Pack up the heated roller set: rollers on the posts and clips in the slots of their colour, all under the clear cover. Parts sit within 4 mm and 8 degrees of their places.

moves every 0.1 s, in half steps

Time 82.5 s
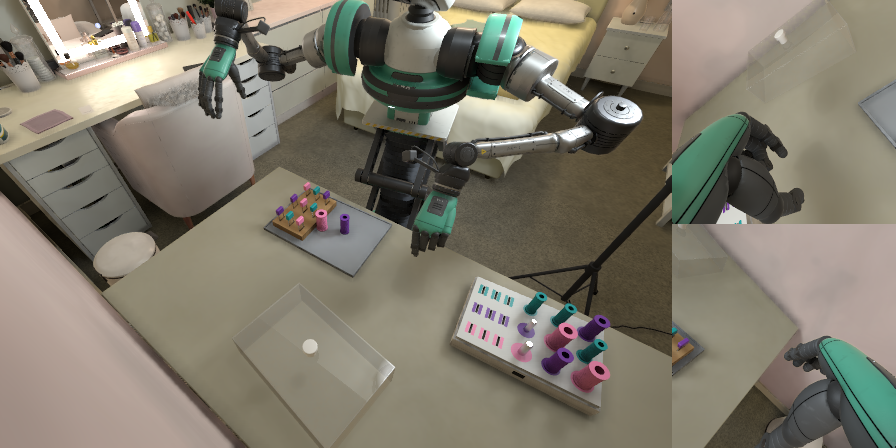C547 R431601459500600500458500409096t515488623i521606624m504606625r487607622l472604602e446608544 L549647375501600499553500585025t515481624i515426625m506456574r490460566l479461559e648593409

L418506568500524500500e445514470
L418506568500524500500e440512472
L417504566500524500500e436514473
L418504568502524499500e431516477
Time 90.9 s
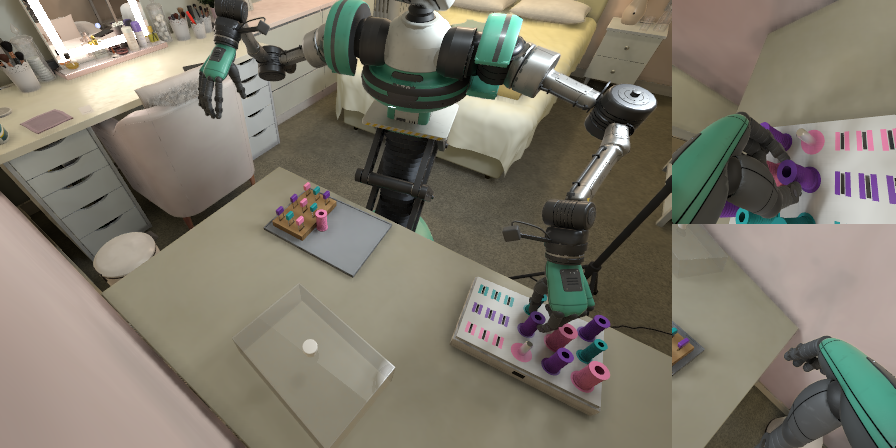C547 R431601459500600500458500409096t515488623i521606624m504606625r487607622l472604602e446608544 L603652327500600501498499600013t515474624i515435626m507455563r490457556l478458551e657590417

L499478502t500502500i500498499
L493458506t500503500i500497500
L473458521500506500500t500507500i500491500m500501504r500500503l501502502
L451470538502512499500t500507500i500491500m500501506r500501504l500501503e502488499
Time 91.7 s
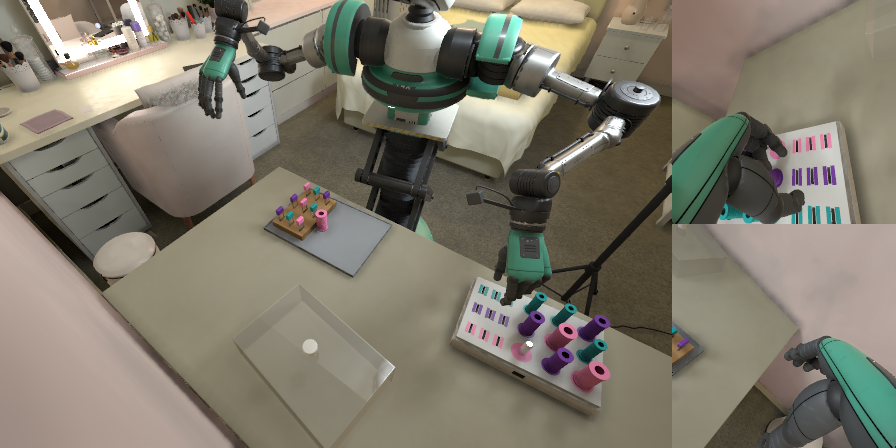C547 R431601459500600500458500409096t515488623i521606624m504606625r487607622l472604602e446608544 L584644342500600501513499599027t515482624i515424625m507456572r490459563l478460557e657588416

L411504566500520500500r500500502
L411504566500520500500l501500502
L413504565500520500500m500500501
L413504565502520501500r500501501e465506475
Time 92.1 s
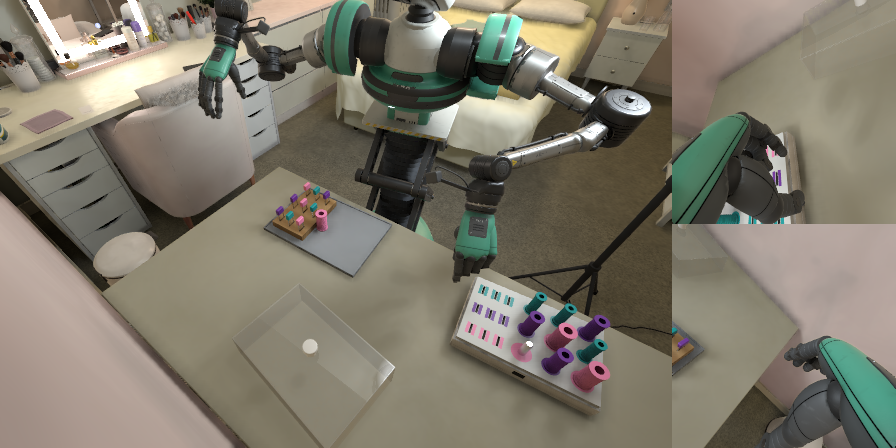C547 R431601459500600500458500409096t515488623i521606624m504606625r487607622l472604602e446608544 L567645355501600500526500596027t515483624i515424625m507457574r490459565l479460558e651591412

L413504565502522501500
L413504565500522500500
L413506565500520500500
L413506565500520500500
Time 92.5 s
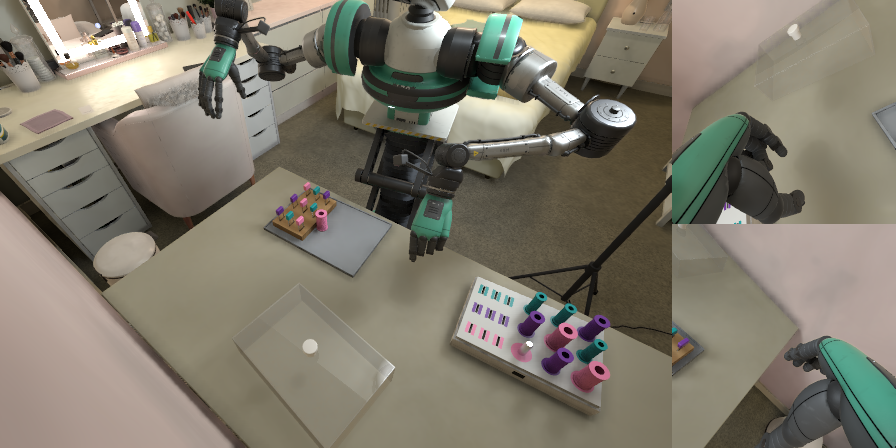C547 R431601459499600500458500409096t515488623i521606624m504606625r487607622l472604602e446608544 L546646371501600500543499590027t515483624i515424625m507457574r490460566l479460559e641594406

L413504565500520500500
L413504565500520500500e432512476
L413504565501520502500e429508479
L414504563501520502500
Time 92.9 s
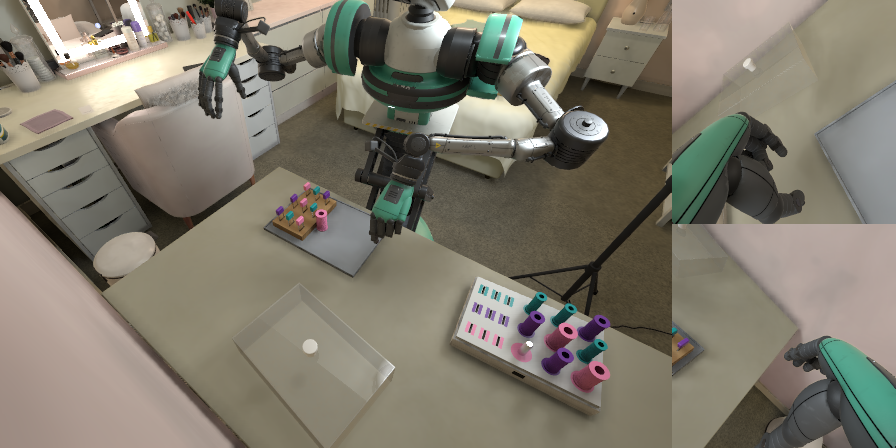C547 R431601459499600500458500409096t515488623i521606624m504606625r487607622l472604602e446608544 L527647385501600500556499583027t515483624i515424625m507457574r490460566l479460559e626597401

L414504563500520500500
L413504565500520500500
L413504565500520500500e416510498
L413506565498520501500e417506502
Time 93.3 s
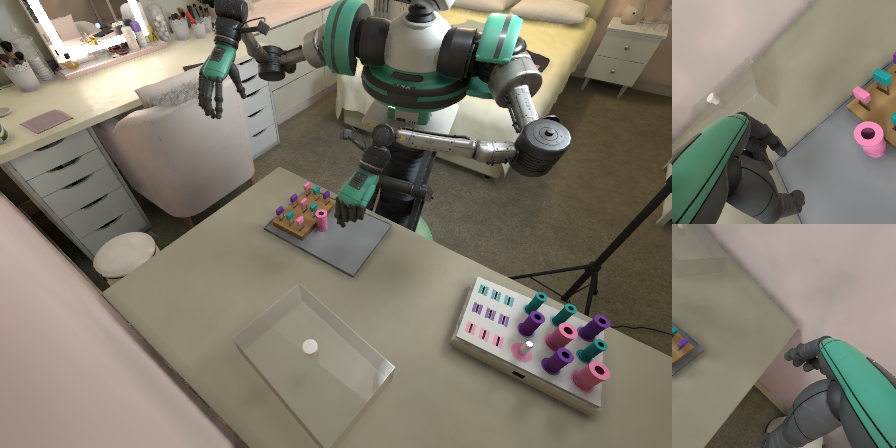C547 R431601459499600500458500409096t515488623i521606624m504606625r487607622l472604602e446608544 L508648399501600500568499573027t515483624i515424625m507457574r490460566l479460559e608600399

L415506565499520502500e419506507
L422510561501520502500e426508511
L443518542501514502500
L469528524501508502500
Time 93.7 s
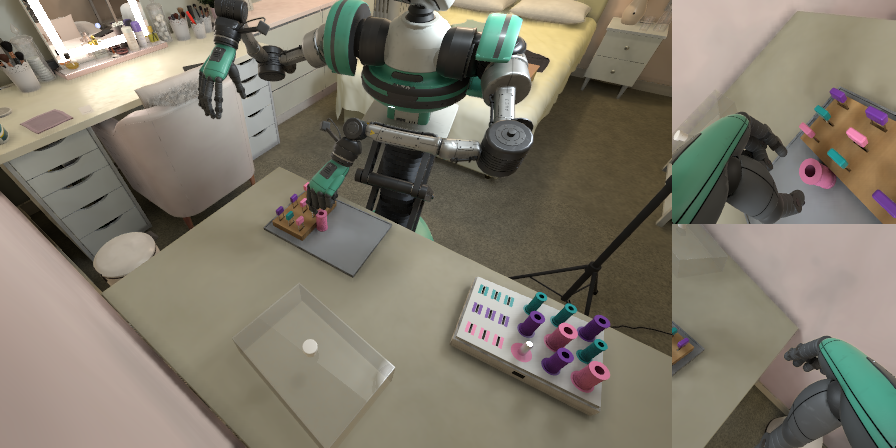C547 R431601459500600500458500409096t515488623i521606624m504606625r487607622l472604602e446608544 L491651412501600500577499563027t515483624i515424625m507457574r490460566l479460559e592602401

L488522510
hold
hold
hold
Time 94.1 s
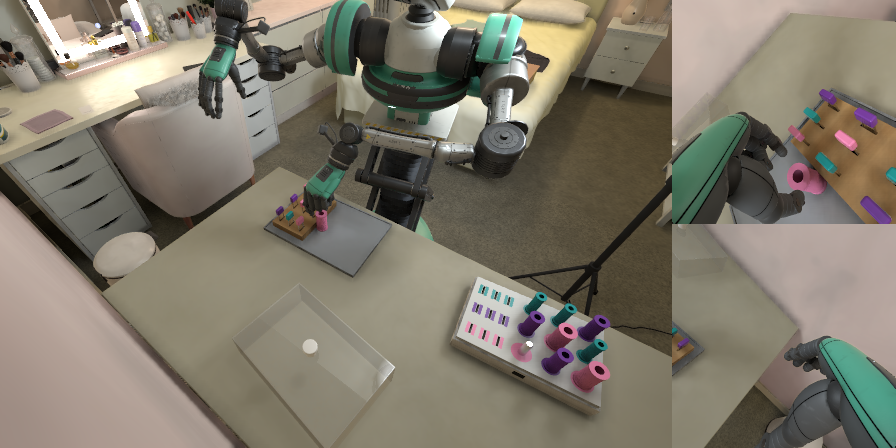C547 R431601459500600500458500409096t515488623i521606624m504606625r487607622l472604602e446608544 L490654413500600500578500562027t515483624i515424625m507457574r490460566l479460559e591603402

L500512500
L500526500
L500530500
L502528499
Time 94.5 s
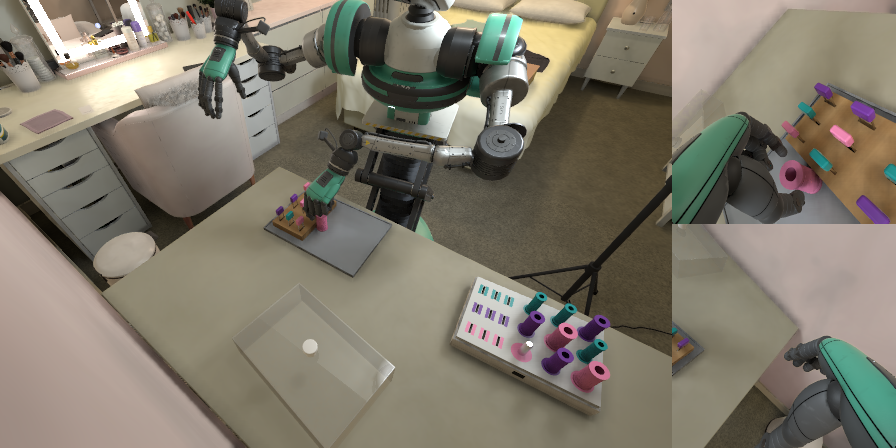C547 R431601459500600500458500409096t515488623i521606624m504606625r487607622l472604602e446608544 L489659413500600500578500562027t515483624i515424625m507457574r490460566l479460559e591605403

L502516499
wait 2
Lt500497500i500503500
Lt500495500i500505500
Lt500495500i500505500
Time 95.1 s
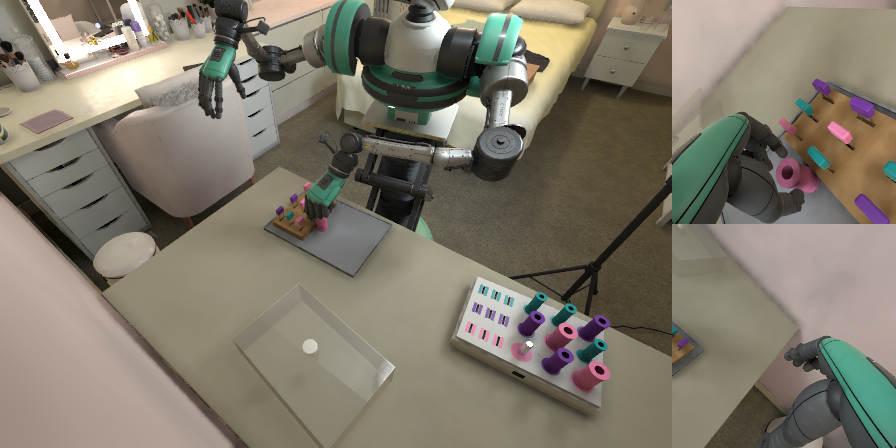C547 R431601459500600500458500409096t515488623i521606624m504606625r487607622l472604602e446608544 L490661413500600500578500562024t515481624i515427625m507457574r490460566l479460559e591606403

Lt500496500i500505500
Lt500496500i500505500
Lt500496500i500505500
Lt500496500i500505500
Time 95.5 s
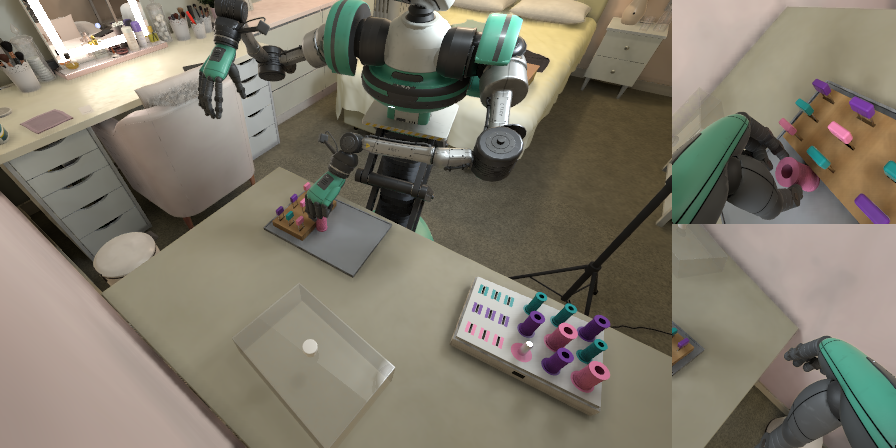C547 R431601459500600500458500409096t515488623i521606624m504606625r487607622l472604602e446608544 L490660413500600500578500562017t515476624i515432626m507457574r490460566l479460559e591606403

Lt500497499i500503499
Lt500492498i501508498m500500498r500499498l500500499
Lt501486496i502513496m500500497r500500497l500500497
L500496500i502514496m500500497
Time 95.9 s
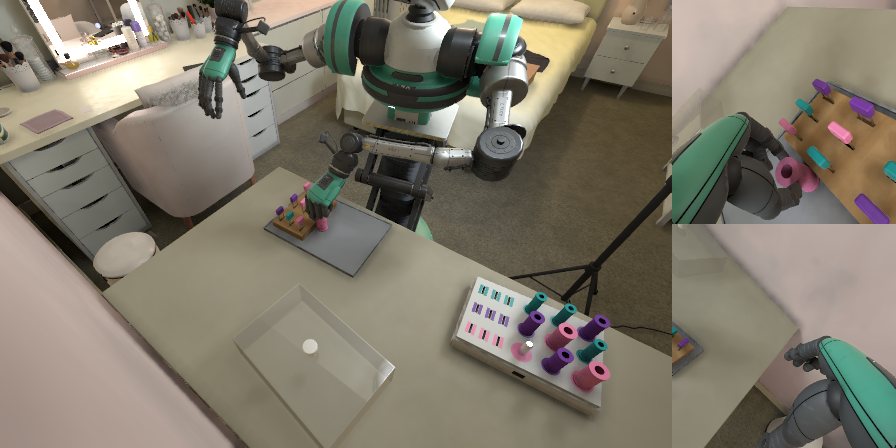C547 R431601459500600500458500409096t515488623i521606624m504606625r487607622l472604602e446608544 L490661413500600500578500562015t515475624i515433625m507456573r490460564l479460558e591606403

L505476496t501486497i502515496m500500497r500500497
L513458488500498500500m500500497r500500497l501499498
L536456466500490500500m500500497l501499498e533474484
L559464447500484500500i502514496m500500497r500500497l501499498e555476482
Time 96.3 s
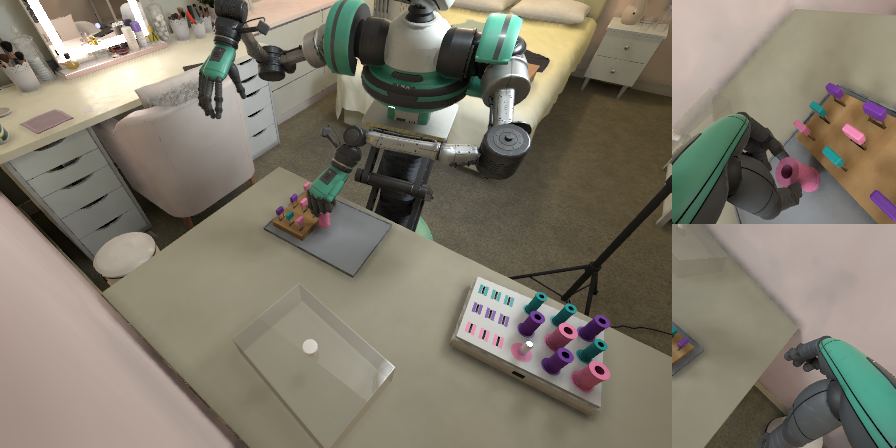C547 R431601459500600500458500409096t515488623i521606624m504606625r487607622l472604602e446608544 L493654409500600500576500565015t515475624i515434625m507456569r490460561l479460555e595603401

L574474434500480500500m500500497l500500498e571482485
L579482429499480498500e577486492
L580484426499478498500m500500497r500499498l500500498e576484496
L581486428500478500500e575484501
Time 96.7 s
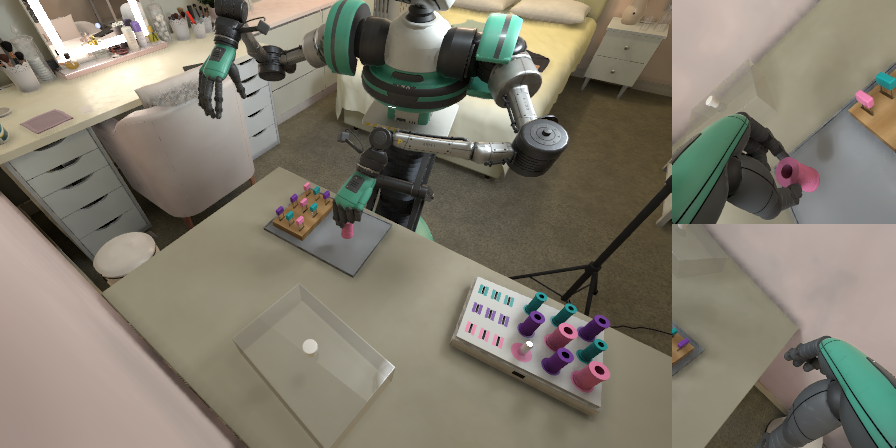C547 R431601459500600500458500409096t515488623i521606624m504606625r487607622l472604602e446608544 L510649394500600500565500576015t515475624i515434625m507456566r490460558l479460553e611599399

L581486428500480500500e574484503
L582484426500480500500m500499498r500499499l500499499e571482508
L582484426502478499500
L580482426499478498500
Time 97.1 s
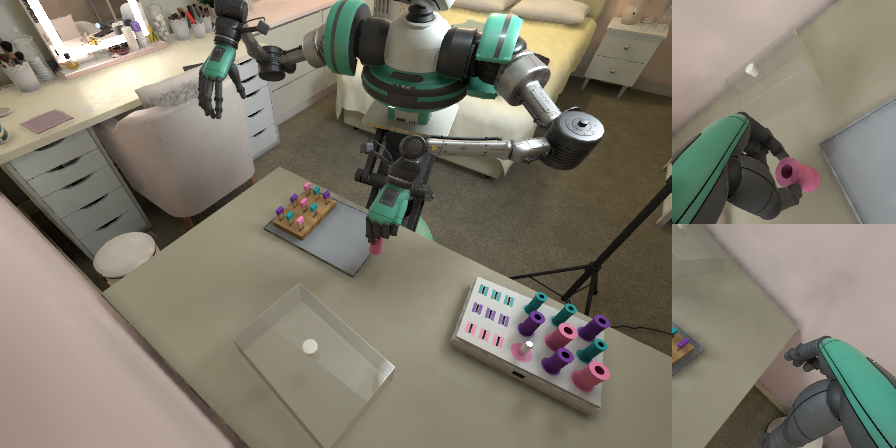C547 R431601459500600500458500409096t515488623i521606624m504606625r487607622l472604602e446608544 L528646378500600500552500585015t515475624i515434625m507455563r490458557l478459551e627596401

L581484428499480498500r499499499
L580484426500480500500
L580484426500478500500e549480517
L580486426499478498500e542480517
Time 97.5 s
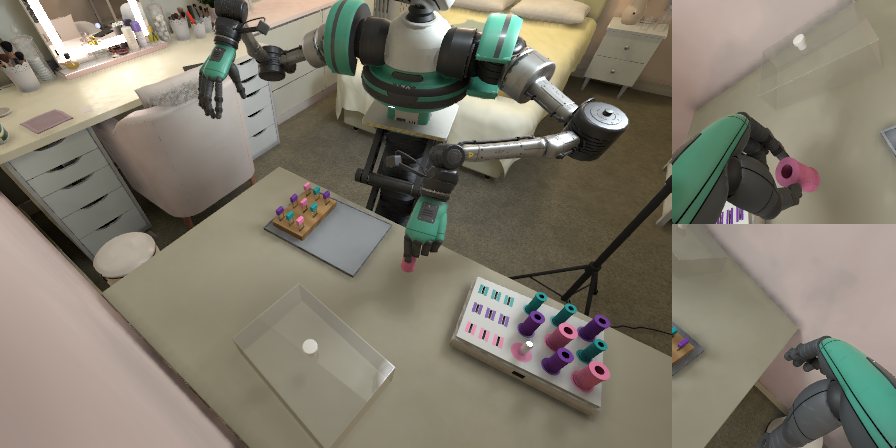C547 R431601459500600500458500409096t515488623i521606624m504606625r487607622l472604602e446608544 L546642362500600500538500593015t515475624i515434625m507455563r490458556l478458551e639592405

L581484428500480500500e536484516
L581484428500480500500e532488516
L580484426500478500500e527488513
L580484426499478498500
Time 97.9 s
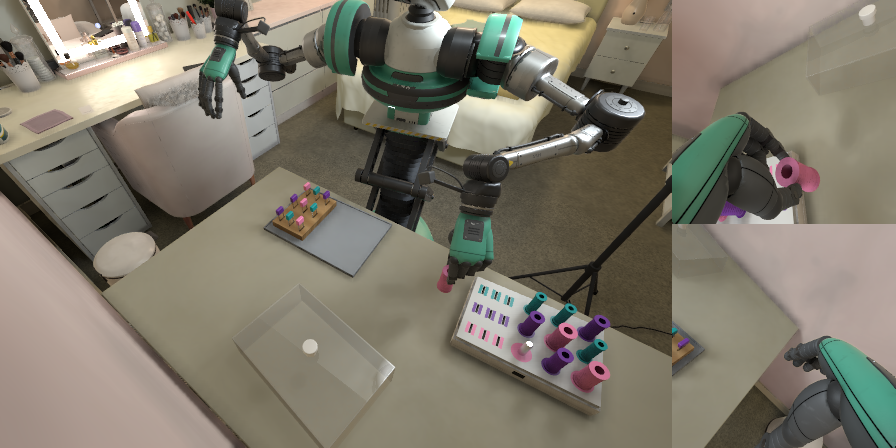C547 R431601459500600500458500409096t515488623i521606624m504606625r487607622l472604602e446608544 L561640348500600500525500597015t515475624i515434625m507455563r490458556l478458551e646589408

L582484426499478498500
L581484428500480500500
L581484428498480501500
L581486428498478501500
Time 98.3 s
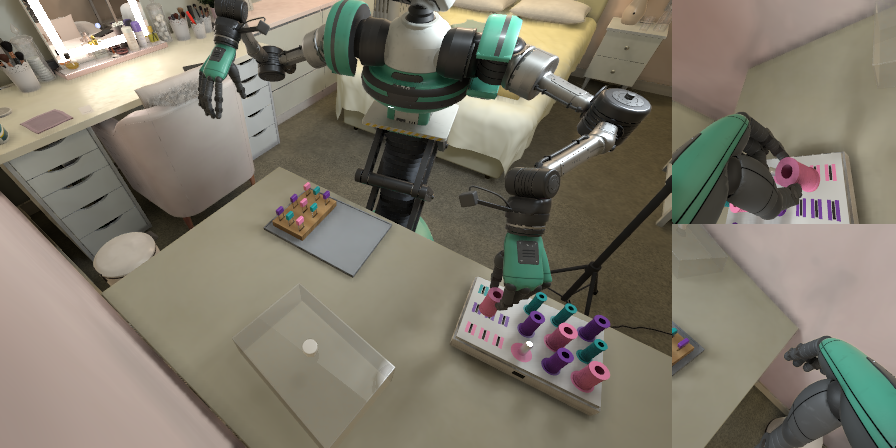C547 R431601459500600500458500409096t515488623i521606624m504606625r487607622l472604602e446608544 L581636330500600501507499600015t515475624i515434625m507455563r490458556l478458551e649588409

L576488432500478500500
L567496438499480498500e489494493
L544514458498488499500e493496496
L523526479
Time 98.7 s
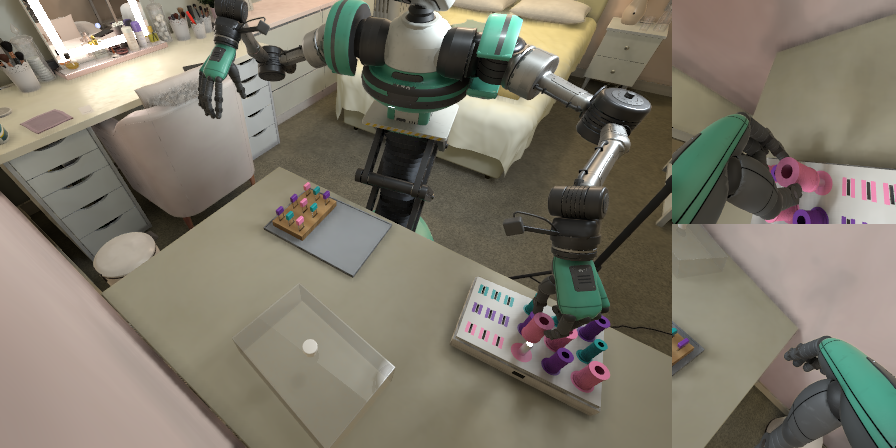C547 R431601459500600500458500409096t515488623i521606624m504606625r487607622l472604602e446608544 L595636317500600501494499600015t515475624i515434625m507455563r490458556l478458551e647587408

L509522495
hold
hold
hold
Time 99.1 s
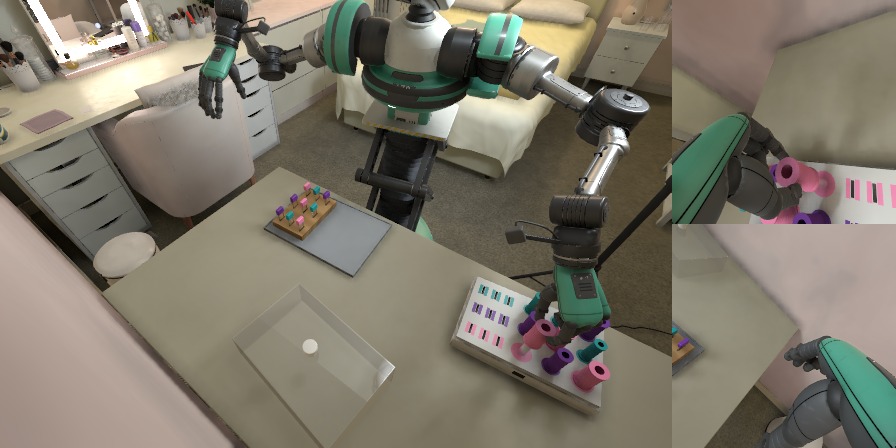C547 R431601459500600500458500409096t515488623i521606624m504606625r487607622l472604602e446608544 L596638316500600500494500600015t515475624i515434625m507455563r490458556l478458551e647588409

hold
L498502501
L498508501498500501500
L500514500
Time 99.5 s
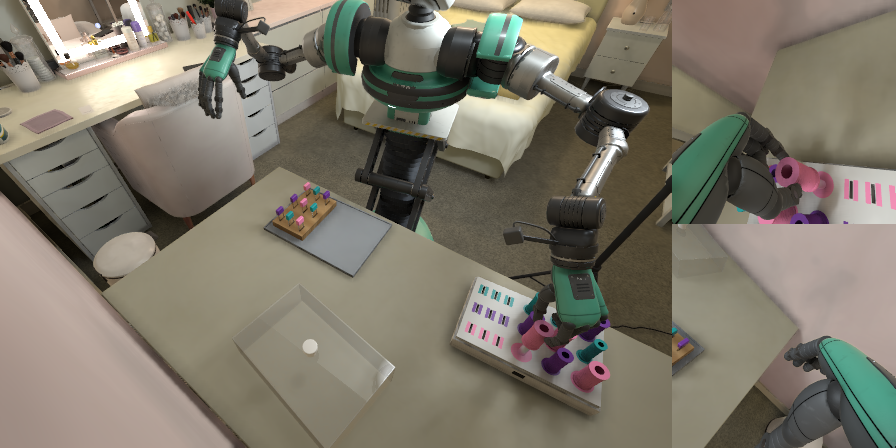C547 R431601459500600500458500409096t515488623i521606624m504606625r487607622l472604602e446608544 L596640316500600499494501600015t515475624i515434625m507455563r490458556l478458551e647588409

L504518499
L502522499
L500526500
L500532500
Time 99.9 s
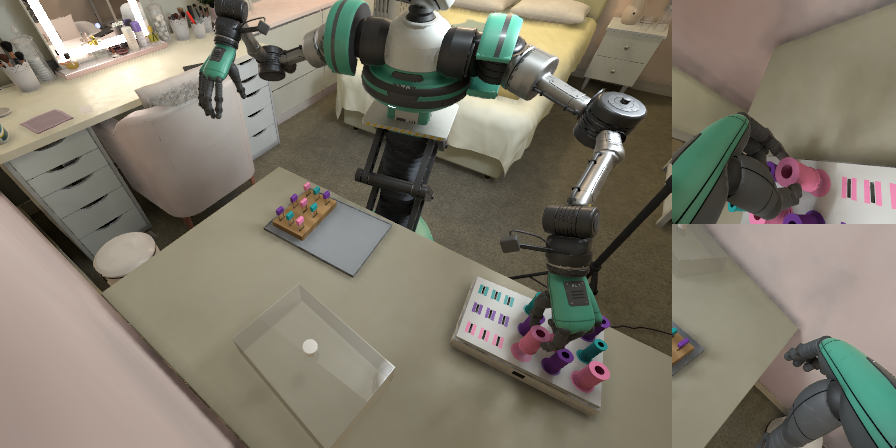C547 R431601459500600500458500409096t515488623i521606624m504606625r487607622l472604602e446608544 L596645316500600499494501600015t515475624i515434625m507455563r490458556l478458551e647590409

L500536500
L500532500
L500526500
L500514500
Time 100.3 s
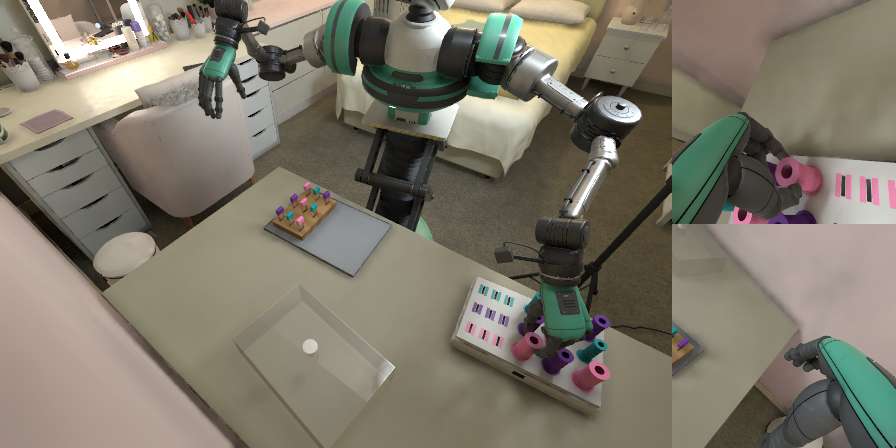C547 R431601459500600500458500409096t515488623i521606624m504606625r487607622l472604602e446608544 L596652316500600499494501600015t515475624i515434625m507455563r490458556l478458551e646592409

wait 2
Lt501493499i501507499
L500500500t500501500i500501500
Li500499500
L500496500t500501500i500499500
L500474500t500502500i500498500
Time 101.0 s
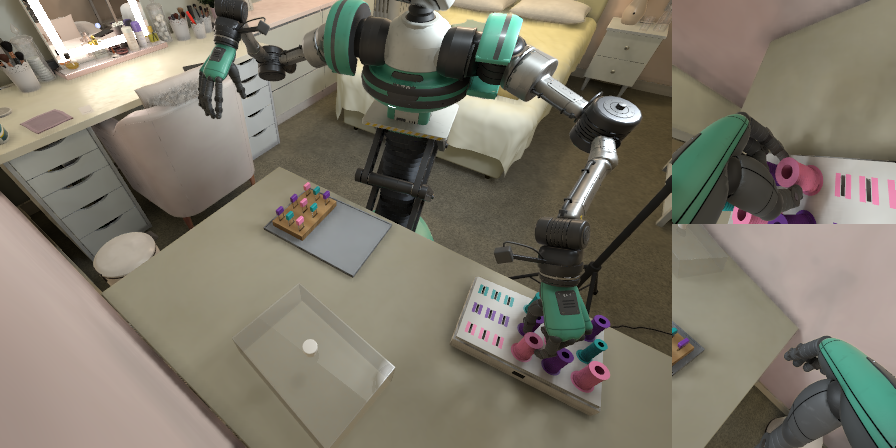C547 R431601459500600500458500409096t515488623i521606624m504606625r487607622l472604602e446608544 L596651316500600499494501600018t515477624i515432626m507455563r490458556l478458551e646592409

L500452500t500503500i500497500
L500442500t500505500i500494500m500501504r500501502l501502502
L500446500t500503500m500502507r500502506l501503503
L500466500m500502508l500502505
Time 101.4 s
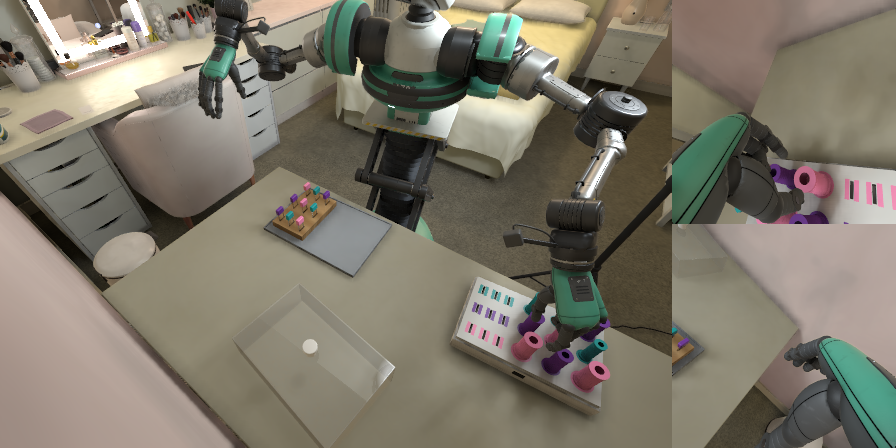C547 R431601459500600500458500409096t515488623i521606624m504606625r487607622l472604602e446608544 L596639316500600499494501600024t515481624i515426626m507457568r490459560l479461554e647589409

L500488500m499500506
Lm499499505r500500502l501500503
Lr500500502l501500502
B500500499
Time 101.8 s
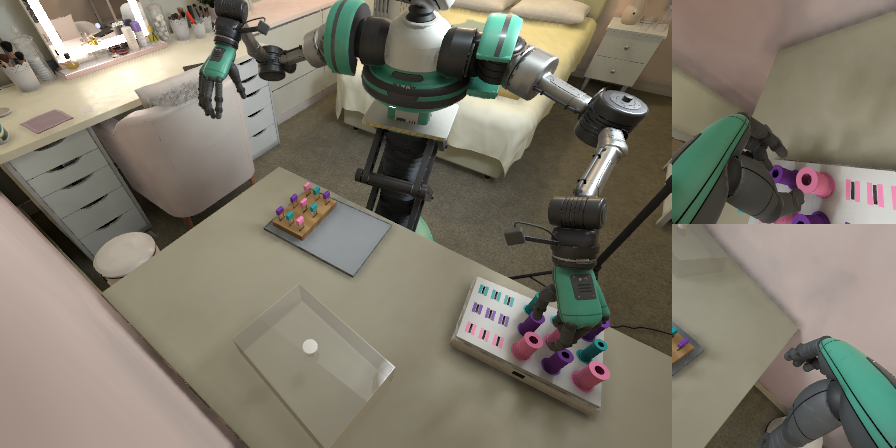C547 R431601459500600500458500409096t515488623i521606624m504606625r487607622l472604602e446608544 L596639316500600499494501600025t515481624i515425626m506457574r490460563l479461557e647589409

Lr500500502l500500502 B500500492
Lr500500502 B500500478
B500500463
Lr500500501 B500500450
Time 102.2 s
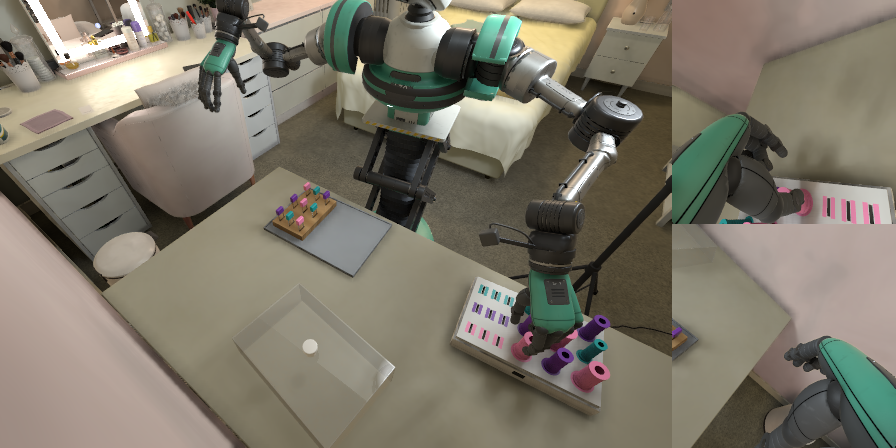C547 R428601469499600500451500413096t515488623i521606624m504606625r487607622l472604602e449608551 L581639313500600499502501600025t515481624i515425626m506456574r490460565l478461559e641589404

B500500440
B500500433
B500500430
B500500430
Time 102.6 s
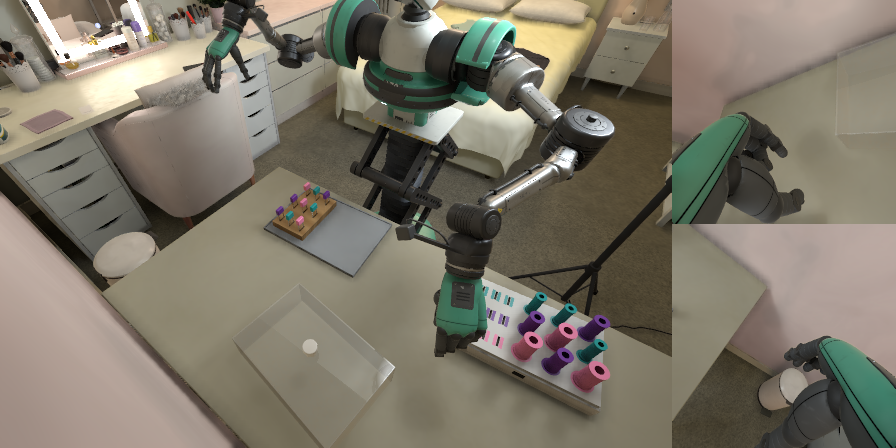C547 R424601494500600500437500423096t515488623i521606624m504606625r487607622l472604602e460608573 L547639313500600499519501598025t515481624i515425626m506456574r490460566l478461559e620589390

B500500435
B500500443
B500500454
B500500468
